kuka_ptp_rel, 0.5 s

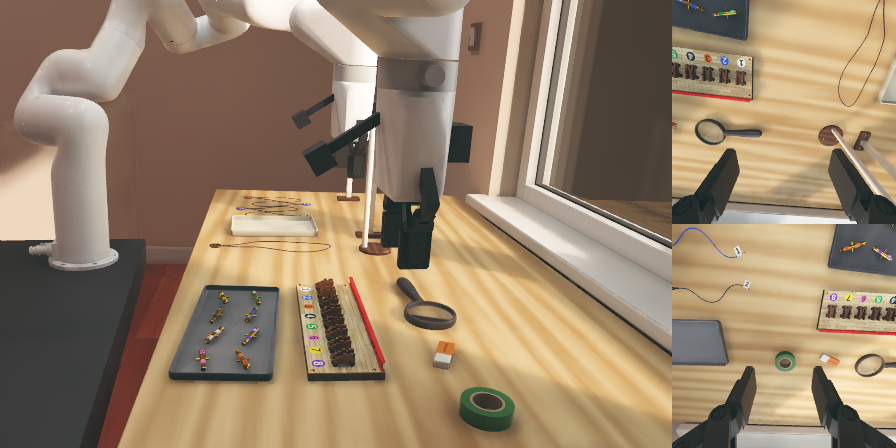R joints 96 -40 -73 121 -40 76 -138, 494 -276 221, 1 0 -100, 5 100 0, 59. L joints 126 -40 -92 106 -41 77 -134, 549 191 211, 0 0 -100, -2 100 0, 89. Camera 293 -813 392, 22 94 -27, 98 -21 5

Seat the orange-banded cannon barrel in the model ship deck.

R: PTP_REL {A1 -9.28, A2 4.29, A3 9.54, A4 9.87, A5 -1.28, A6 -8.10, A7 23.74}
R: GRIP(14.9)
L: PTP_REL {A1 -21.85, A2 0.74, A3 14.15, A4 13.44, A5 1.37, A6 -2.02, A7 3.65}
